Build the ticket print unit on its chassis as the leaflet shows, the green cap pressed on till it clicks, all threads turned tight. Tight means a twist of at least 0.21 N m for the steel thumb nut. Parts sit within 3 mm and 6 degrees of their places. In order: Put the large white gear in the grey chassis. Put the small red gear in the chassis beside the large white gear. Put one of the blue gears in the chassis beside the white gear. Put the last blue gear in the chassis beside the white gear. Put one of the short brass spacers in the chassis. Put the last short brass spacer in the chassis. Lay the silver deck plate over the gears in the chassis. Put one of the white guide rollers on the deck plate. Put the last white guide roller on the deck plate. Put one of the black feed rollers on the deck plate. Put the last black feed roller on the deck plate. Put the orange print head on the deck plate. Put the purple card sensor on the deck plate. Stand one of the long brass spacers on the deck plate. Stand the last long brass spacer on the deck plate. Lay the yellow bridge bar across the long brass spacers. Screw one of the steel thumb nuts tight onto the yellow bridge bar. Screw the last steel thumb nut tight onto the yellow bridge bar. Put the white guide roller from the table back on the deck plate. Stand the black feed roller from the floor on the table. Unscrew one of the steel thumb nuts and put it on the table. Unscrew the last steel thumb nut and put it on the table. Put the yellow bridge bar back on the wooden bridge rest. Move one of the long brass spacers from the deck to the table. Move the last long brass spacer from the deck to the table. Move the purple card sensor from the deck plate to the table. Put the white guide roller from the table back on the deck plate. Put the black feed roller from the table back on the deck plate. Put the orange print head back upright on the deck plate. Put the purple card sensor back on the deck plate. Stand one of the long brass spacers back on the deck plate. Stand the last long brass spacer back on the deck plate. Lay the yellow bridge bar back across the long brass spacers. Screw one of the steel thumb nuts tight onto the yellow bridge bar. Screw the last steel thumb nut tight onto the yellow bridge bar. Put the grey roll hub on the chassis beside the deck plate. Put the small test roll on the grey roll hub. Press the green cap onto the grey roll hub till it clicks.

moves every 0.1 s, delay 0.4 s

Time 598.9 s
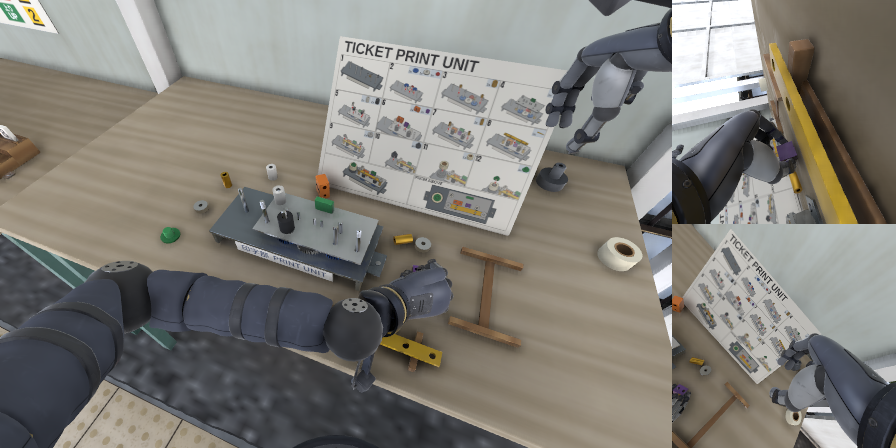C550 R571559338500600500508500600036t515521625i523572625m506573625r490540566l479539559e629537266 L536626325512554583401502513012t515471624i515434626m507455564r490457557l478458552e426599300 E500550

Lt500506500i500494500m500501504r500500503l500500502
Lm500501507r500502506l501502505
Lm500501507r500501504l500501503
Lm500500506l501503503
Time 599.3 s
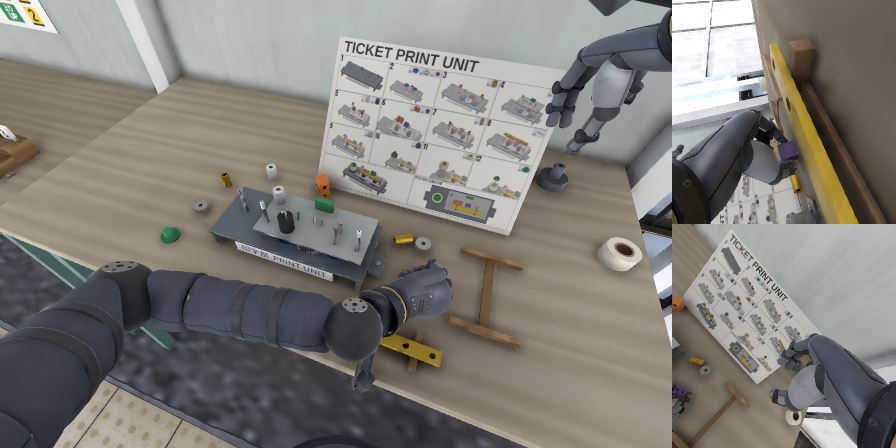C550 R571559338500600500508500600036t515521625i523572625m506573625r490540566l479539559e629537266 L536626325512554583401502513015t515474625i515432626m507455564r490457557l478458552e426599300 E500550

Lr500500502l500502503
Li500501500
Lr500500502
Lr500500502l501499501
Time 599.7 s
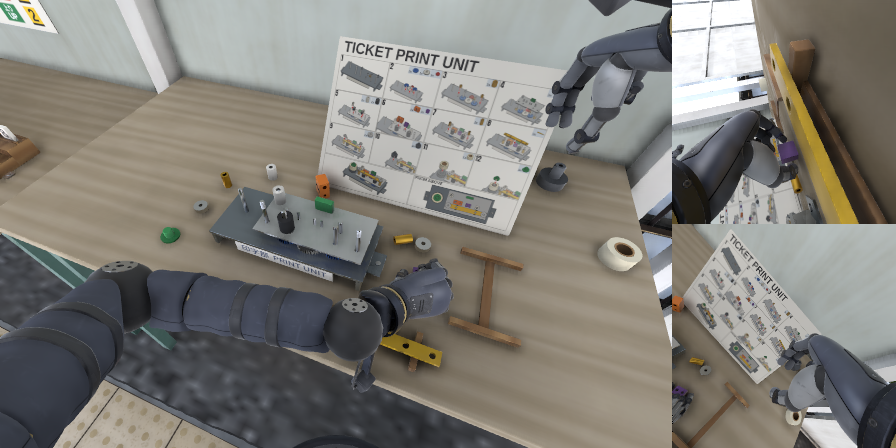C550 R571559338500600500508500600036t515521625i523572625m506573625r490540566l479539559e629537266 L536626325512554583401502513023t515479625i515426626m507457571r490458562l478460555e426599300 E500550

hold
Lr500501501l500499501
Lr500501501
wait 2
L499490499
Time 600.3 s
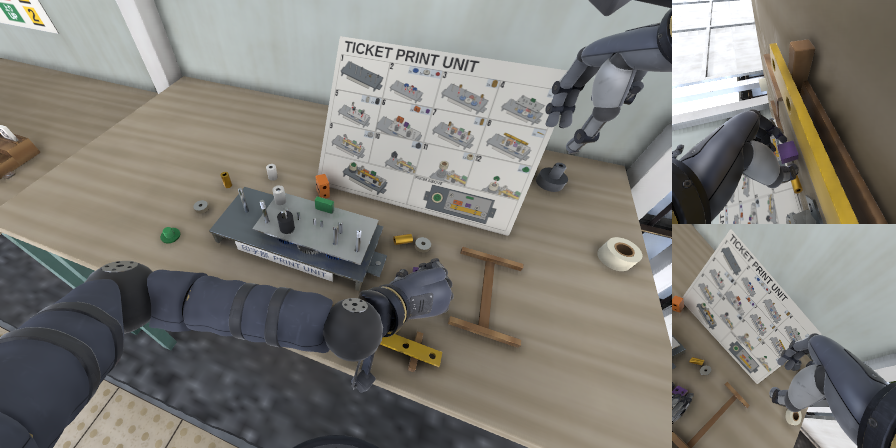C550 R571559338500600500508500600036t515521625i523572625m506573625r490540566l479539559e629537266 L536626325512554583401502513023t515479625i515427626m507456574r490459565l479461559e426599300 E500550

L499480499
L499476499
L499480499
L499488499
hold
L499500499500499500500
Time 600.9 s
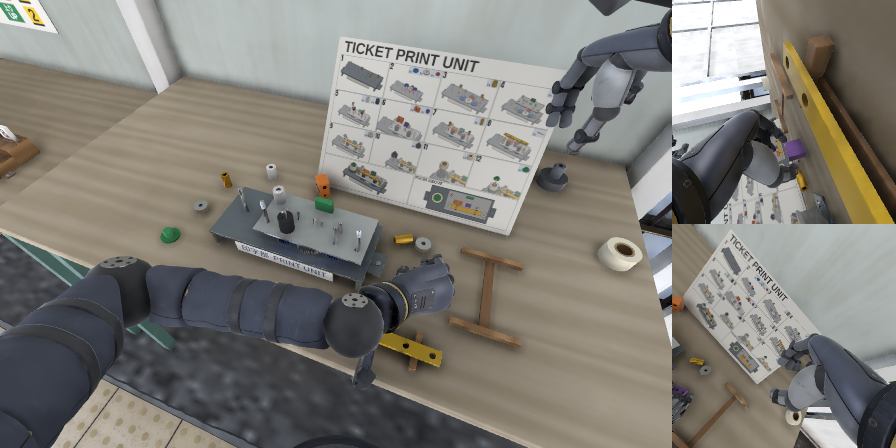C550 R571559338500600500508500600036t515521625i523572625m506573625r490540566l479539559e629537266 L536623325512554583401502513023t515479625i515427626m507456574r490459566l478461560e426597301 E500550

hold
hold
hold
Lt500504501i500495501m499500505
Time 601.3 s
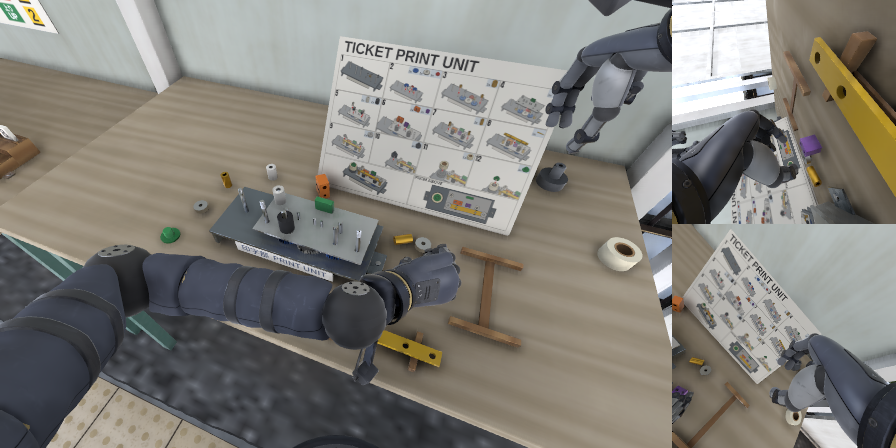C550 R571559338500600500508500600036t515521625i523572625m506573625r490540566l479539559e629537266 L536616325512554583401502513023t515479625i515427626m507456574r490459566l478461560e427595303 E500550

Lt500513501i502485501m498495523
Lt500524500i505475500m497472544
Lt500527498i505475498m501448543
Lt500520497i502484497m503449526
Li504493498m501464507
